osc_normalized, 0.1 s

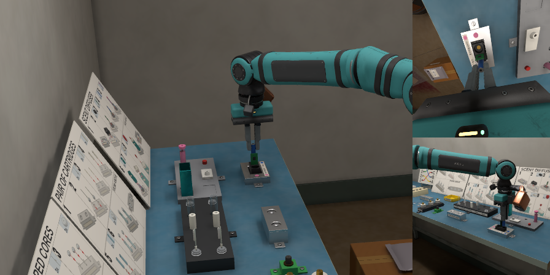R 694 -513 86, 0 0 -100, 98 22 0, 12. Camera 541 1270 818, 15 -92 -37, -99 -13 -6

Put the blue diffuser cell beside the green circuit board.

[0.001, 0.000, -0.010, 0.000, 0.000, 0.000, 0.83]
